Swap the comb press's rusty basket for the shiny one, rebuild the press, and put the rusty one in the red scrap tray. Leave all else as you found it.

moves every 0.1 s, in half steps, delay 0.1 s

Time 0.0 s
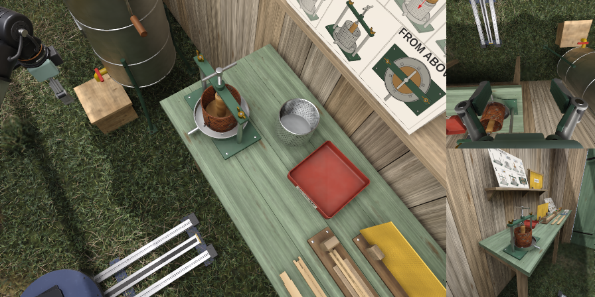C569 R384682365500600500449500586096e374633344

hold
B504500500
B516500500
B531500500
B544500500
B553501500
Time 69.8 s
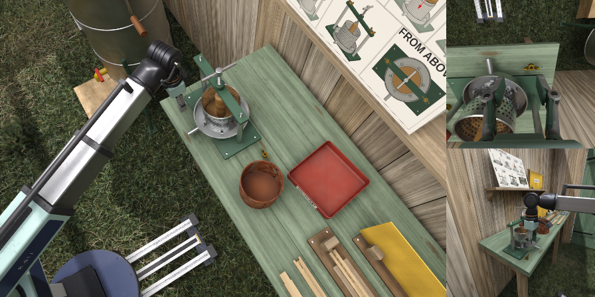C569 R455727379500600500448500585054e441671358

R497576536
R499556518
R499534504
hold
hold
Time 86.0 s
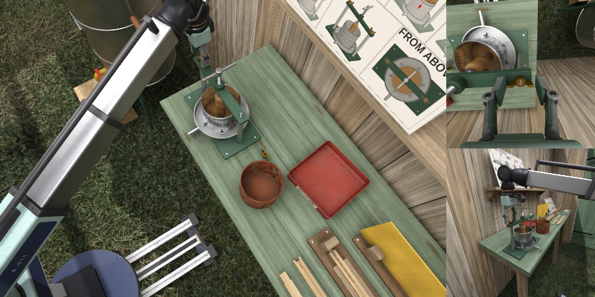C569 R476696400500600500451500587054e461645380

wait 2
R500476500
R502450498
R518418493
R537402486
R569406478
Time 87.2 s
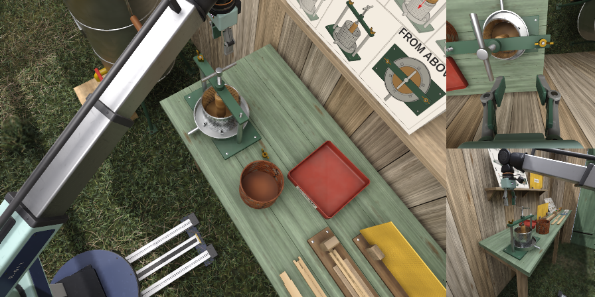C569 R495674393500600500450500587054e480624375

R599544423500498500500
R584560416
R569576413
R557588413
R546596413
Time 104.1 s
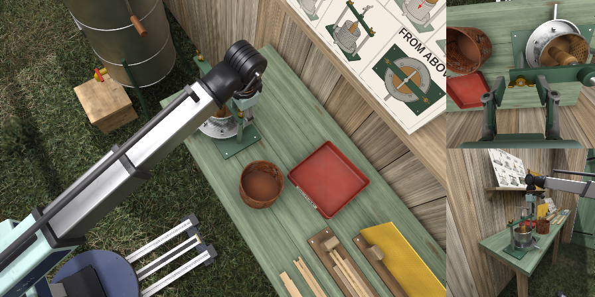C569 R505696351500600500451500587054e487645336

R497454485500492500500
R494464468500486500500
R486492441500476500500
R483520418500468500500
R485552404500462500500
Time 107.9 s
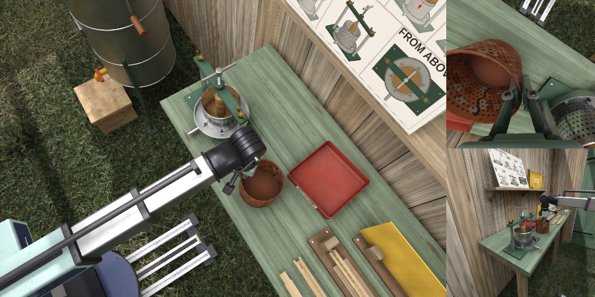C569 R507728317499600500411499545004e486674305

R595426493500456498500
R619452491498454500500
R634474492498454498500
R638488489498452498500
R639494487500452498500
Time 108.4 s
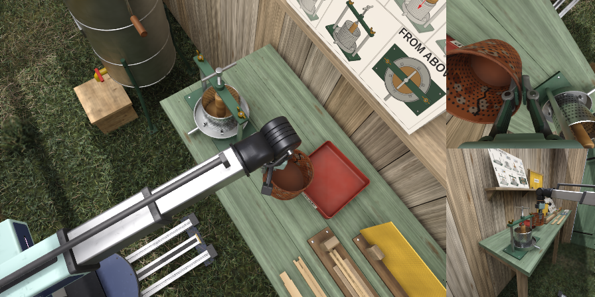C569 R527715316499600500401499515004e505662305

R637496486500452498500
R630502487500456498500
R616510489500460498500
R583520491500470498500
R548526494501480496500
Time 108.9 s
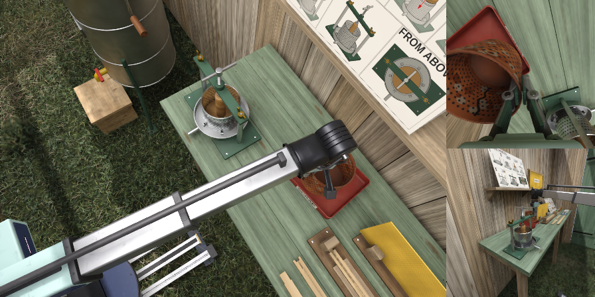C569 R555715313499600500402499481004e533662303

R519520497
hold
hold
hold
R500514498
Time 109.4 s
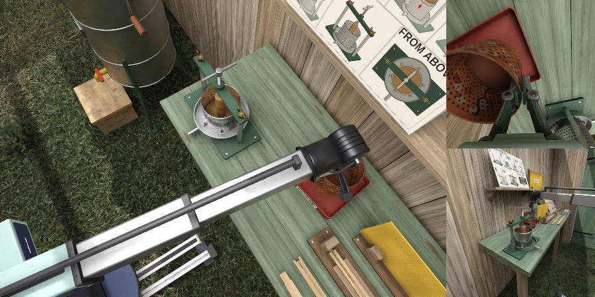C569 R562719312500600500404500472004e539665303

R500530498
R500546498
R500550500
R500542500
R500530500
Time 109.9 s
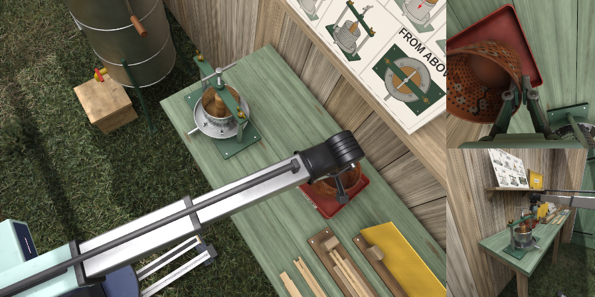C569 R562727312500600500404500472004e539671303

R500514500
hold
hold
hold
hold
R500502500500500502526
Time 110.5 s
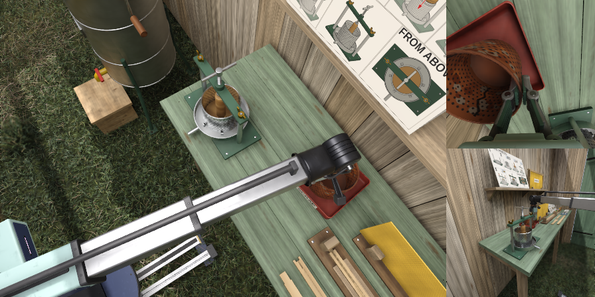C569 R562730312500600500404501472004e538675303

hold
hold
R500500500
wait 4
R500480500
R500456500
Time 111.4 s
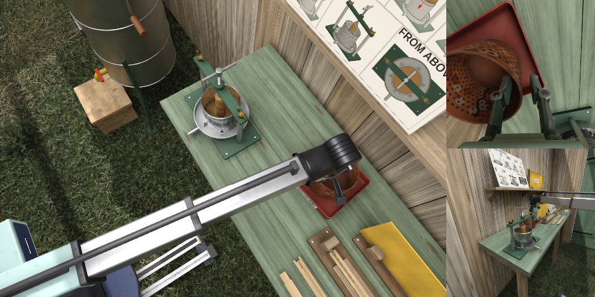C569 R562730312500600500404500472032e539675303

R496426499
R491406496500500500538
R470402486
R447408478
R428428471
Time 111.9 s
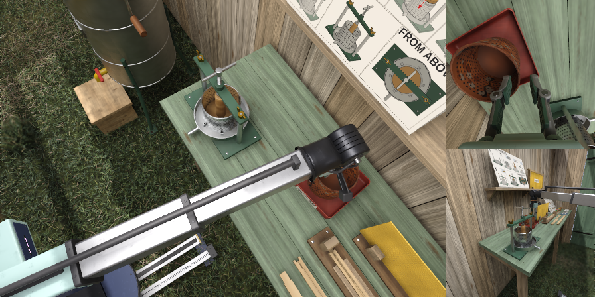C569 R560715312500600500404500472036e537662302

R426446470
R440468475
R459482482
R479494490
R492498497
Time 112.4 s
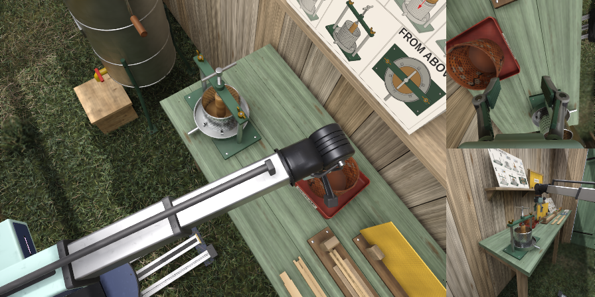C569 R547704306500600500404500472070e524652297

hold
hold
hold
hold
hold
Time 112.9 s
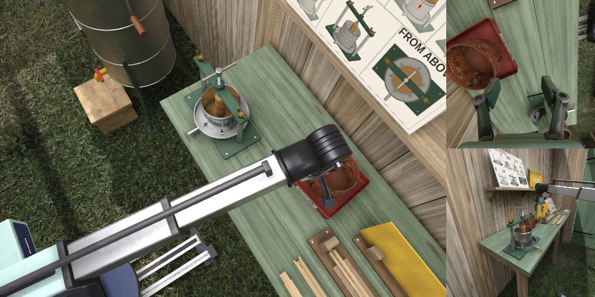C569 R546704306500600500404500472070e523652296

hold
hold
hold
hold
hold
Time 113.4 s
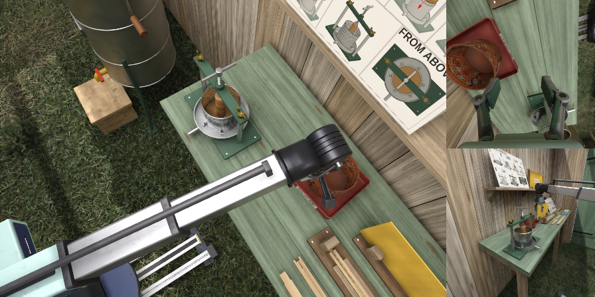C569 R546704306500600500404500472070e523652296

done
